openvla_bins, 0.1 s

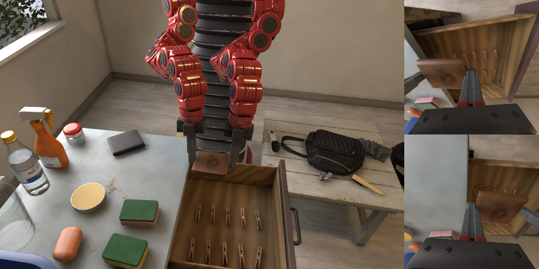R -32 76 895, 0 90 44, 98 8 -16, 0. L 94 91 877, -11 89 44, 98 17 -11, 0. Camera 1524, 0 -75 -66

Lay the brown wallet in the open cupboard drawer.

141 131 135 128 126 125 0 141 130 136 130 128 126 0
